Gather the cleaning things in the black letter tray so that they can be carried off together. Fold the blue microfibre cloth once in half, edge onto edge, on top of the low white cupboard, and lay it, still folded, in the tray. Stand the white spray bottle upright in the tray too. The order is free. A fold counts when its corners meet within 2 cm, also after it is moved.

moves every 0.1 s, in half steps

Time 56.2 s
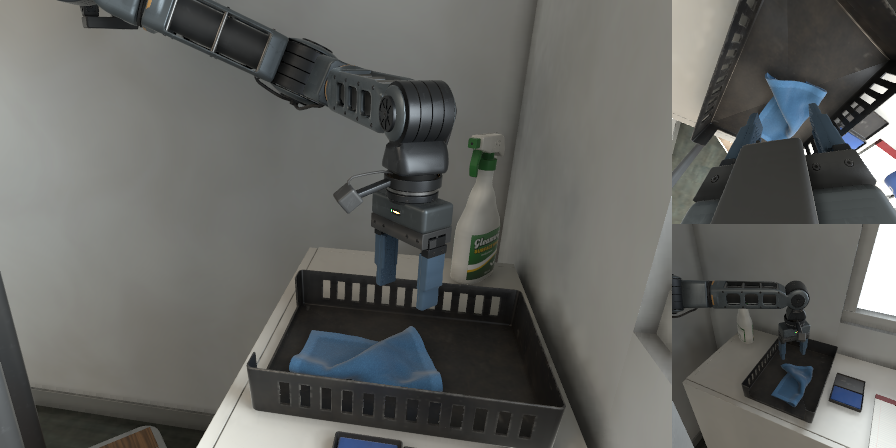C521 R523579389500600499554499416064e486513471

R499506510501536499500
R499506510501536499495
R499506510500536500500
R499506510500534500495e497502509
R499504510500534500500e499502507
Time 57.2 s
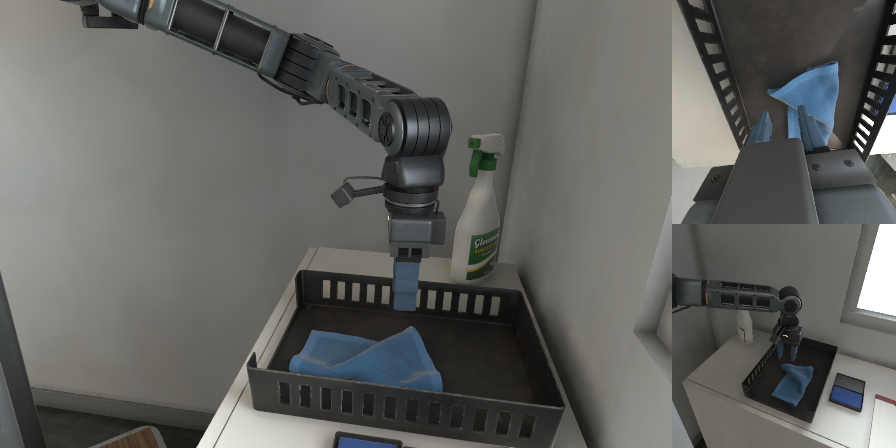C521 R523584394500600500489500401040e486511475

R497506511500536500500
R499506510501536499495
R499506510501534499500
R497504509500534500497
R499504507500532500500
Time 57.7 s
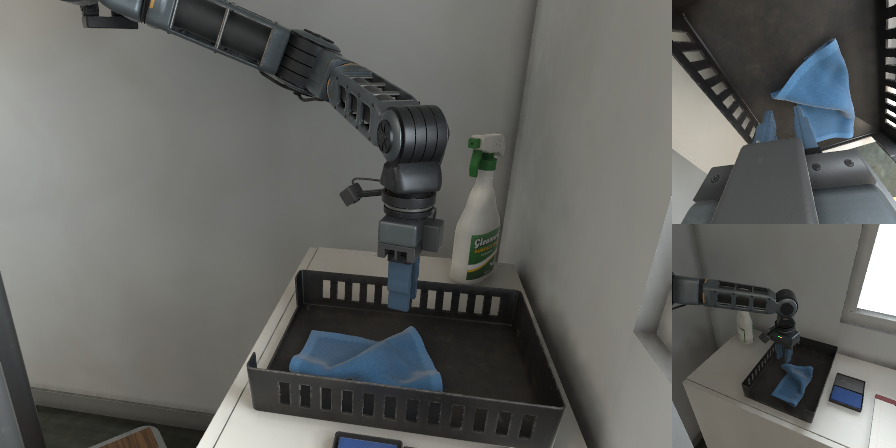C521 R523587397500600500460500408028e486509477

R499504507500528500500e499504504
R499500504500516500500
hold
hold
hold
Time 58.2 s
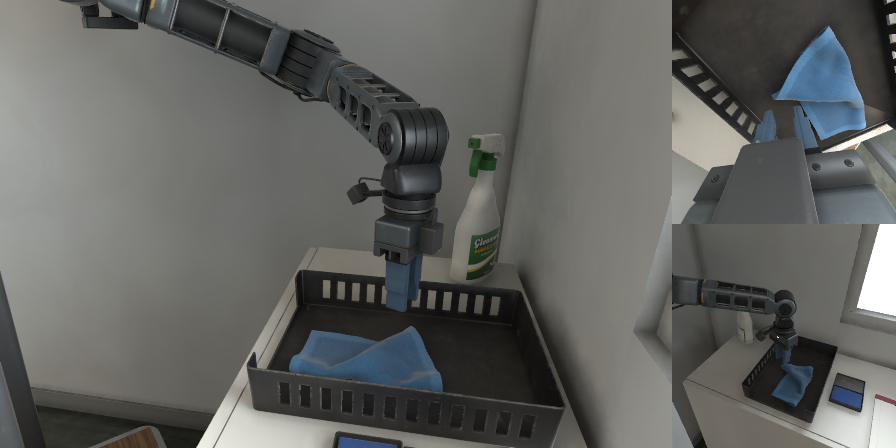C521 R523588398500600500445500416028e486510478

R503504500494492503497
R507512499489482506500
R510518499484476507500
R510522499483476509500
R508530500484480507500
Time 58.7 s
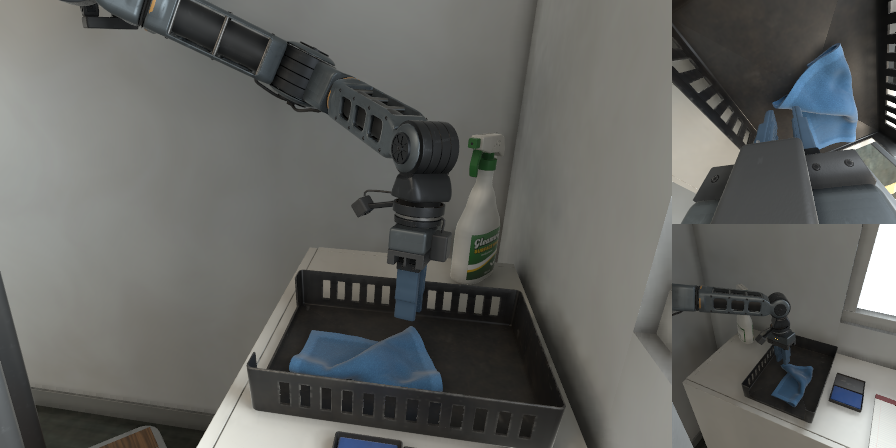C521 R526593398495599487461486409025e484515480

R504536499489486503500
R501534499494492500500
R500528500
R499514499500500500500
R497502500500500500497
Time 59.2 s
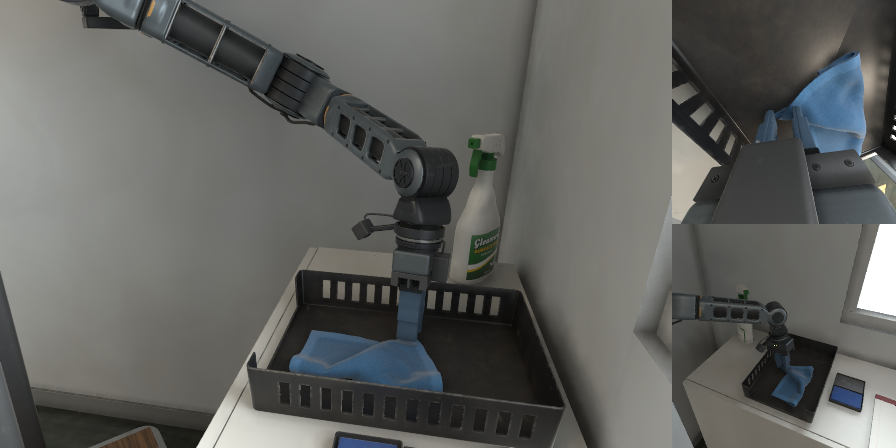C521 R527601397495598483466482408025e481520479

R497496500500500500508
hold
hold
hold
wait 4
R499500499
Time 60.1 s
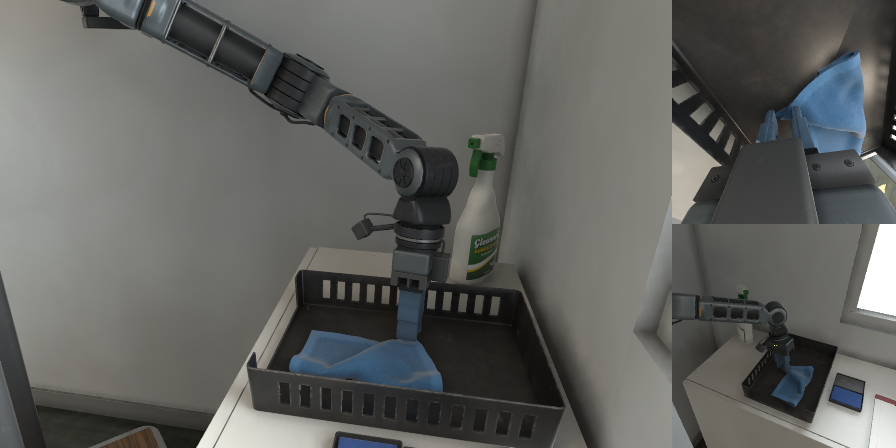C521 R527601397494598483466483408023e481520480

hold
R497500500
R497500500
R499502499
R497502497500500500490
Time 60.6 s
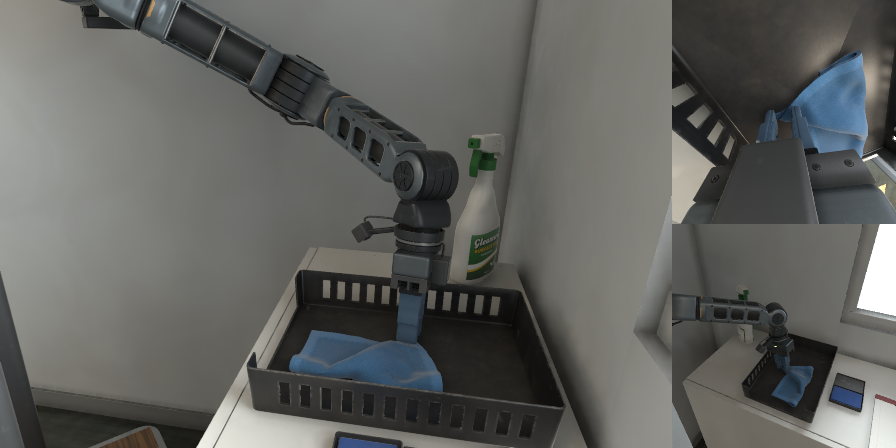C521 R527602397494598483466482408023e481520479

R496500496500500500490
R496498496500500500490
R496498496
R497500494
R499500496500500500493
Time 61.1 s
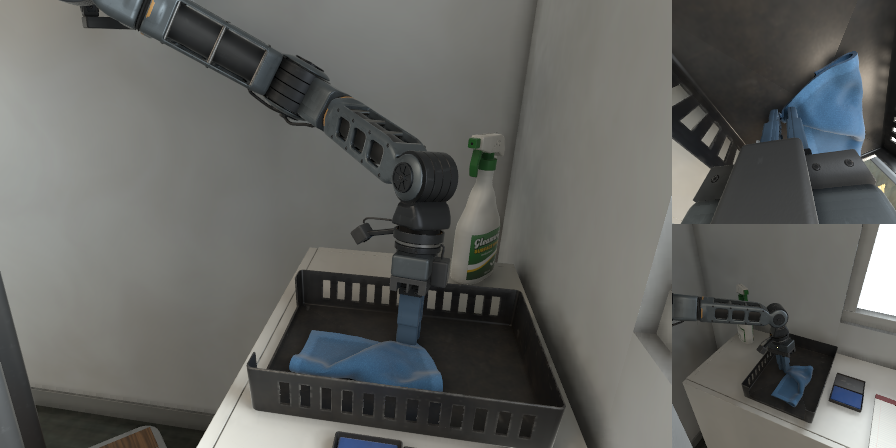C521 R526602396494598483466482408013e481521478

R497498497500500500494
R497500497
R497500497
R496500496
hold
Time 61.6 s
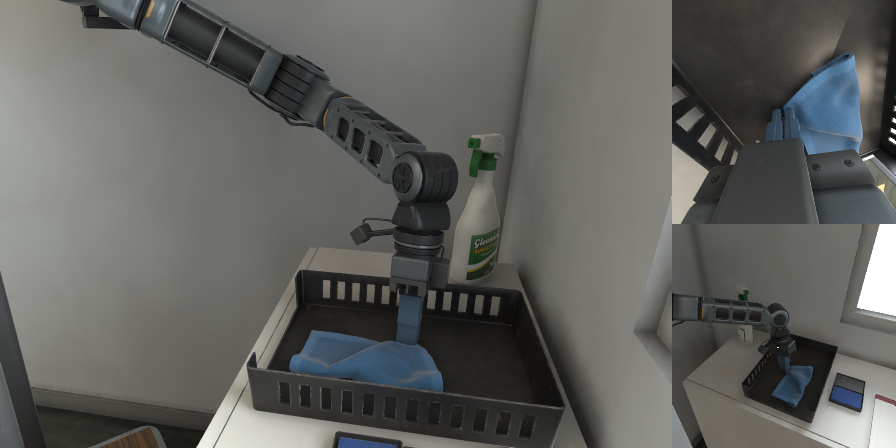C521 R526602395494598483466482408006e481521478

R497500497
hold
hold
hold
hold
hold
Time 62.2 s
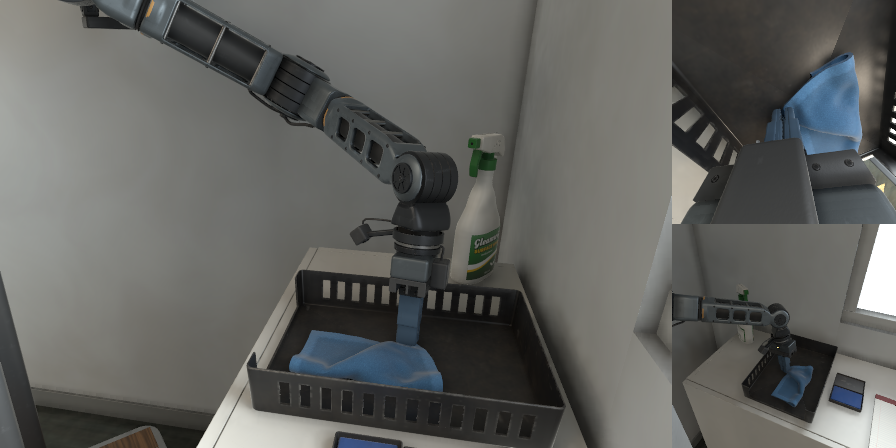C521 R526602395494598483466482408006e481521477

R499486496503502497500
R503472491507504496500
R504462487510506496500
R506458483510510496500
R508460477510514496500
